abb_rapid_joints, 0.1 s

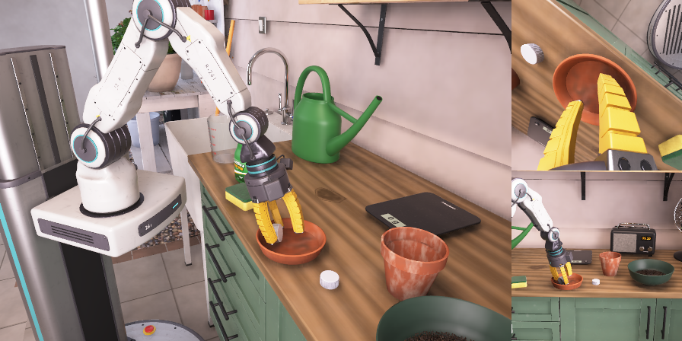R joints -4 30 118 14 90, 503 30 34, 31 2 -95, -95 -7 -31, 48. Torso joints 499. Camera 716 -632 478, -36 85 -40, 92 38 -1
MoveAbsJ [-3.7,30.1,118.0,13.9,89.7], vmax, fine, tool0;
g_MoveTo 47.5;
Set_torso [499.3];

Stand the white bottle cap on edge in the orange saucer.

MoveAbsJ [-3.7,29.6,122.9,4.0,89.7], vmax, fine, tool0;
g_MoveTo 43.4;
